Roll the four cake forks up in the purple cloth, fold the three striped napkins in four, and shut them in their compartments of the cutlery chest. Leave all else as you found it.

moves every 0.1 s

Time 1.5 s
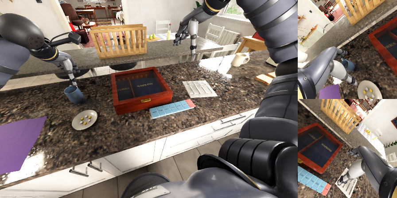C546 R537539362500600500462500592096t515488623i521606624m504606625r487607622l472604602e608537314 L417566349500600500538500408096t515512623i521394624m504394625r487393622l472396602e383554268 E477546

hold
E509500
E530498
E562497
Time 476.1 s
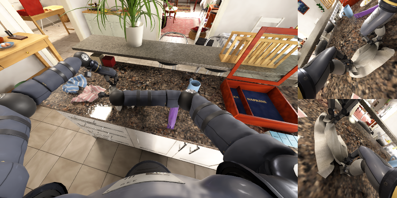C552 R469634348500600504522496597004t514533625i524550626m506554625r490540566l478539560e544587317 L443617375502600501405502469000t517461625i527451625m506455623r490457556l478459551e393568296 E494552

R501505500t501506500m500495500
Rt501507500m500495500
Rt501504499i499500500m500499499
Rt501509497i499497499m500497498r500500499l501500499
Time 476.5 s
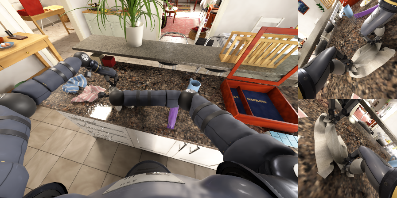C552 R469634348501600504522496597000t514536626i524550625m506550626r490540566l478539560e544587317 L443617375502600501405502469000t517461625i527451625m506455623r490457556l478459551e393568296 E494552

Rt502514496i498494498m499495498r500500497l501500497
Rt502514496i498493498m499494498
Rr500500497
Rr500500497l501500498
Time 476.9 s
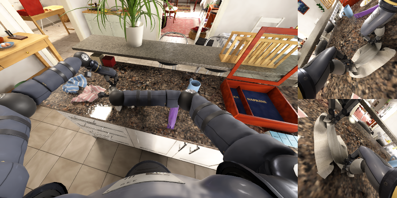C552 R469634348500600504522496597000t514537625i524549625m506549625r490540562l479539557e544587317 L443617375502600501405502469000t517461625i527451625m506455623r490457556l478459551e393568296 E494552

Rl501500498
Rr500500497l500500498
Rr500500497l500500498
Rl500500498
Rr500501497l500501498
Rl500501498
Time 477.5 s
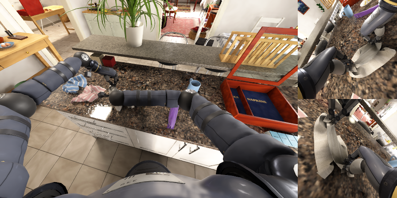C552 R469634348501600504522496597000t514537625i524549625m506549625r490541558l479540553e544587317 L443617375502600501405502469000t517461625i527451625m506455623r490457556l478459551e393568296 E494552

hold
Rr499501499l500501499
hold
Rr500502499l500501499
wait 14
Rt502517494i498493497m500494496
Rt503518494i498492497m500493496
hold
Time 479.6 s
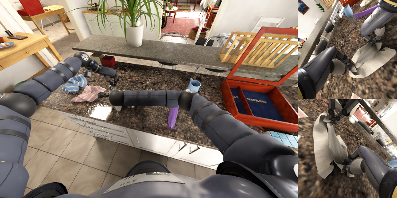C552 R469634348501600504522496597000t514537625i524548625m507549625r490543556l478542551e544587317 L443617375502600501405502469000t517461625i527451625m506455623r490457556l478459551e393568296 E494552

R502504501
Rt502519494
R501503501
R501501500
R501500500m498492496
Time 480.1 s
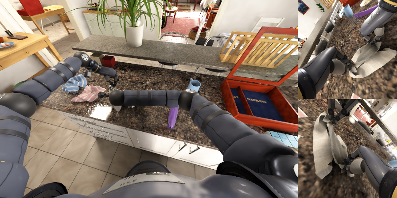C552 R469634348501600504523496597000t514538625i525548625m507550625r490543556l478542551e544587317 L443618375502600501405502469000t517461625i527451625m506455623r490457556l478459551e393568296 E494552

R501498500t502519493
R501496500i497492497
R500494500 Lm499506497
R500493500
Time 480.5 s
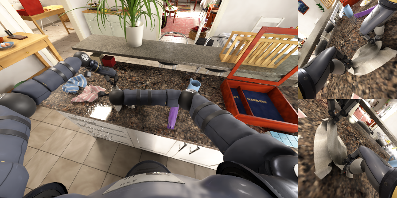C552 R469632348501600504523496597000t513538625i525547625m505549625r490543556l478542551e544586317 L443618375502600501405502469000t516456623i527451625m506458621r490457556l478459551e393568296 E494552

R500492500
R500491500
R500490500 Lt503475488
R500491500 Lm499506496
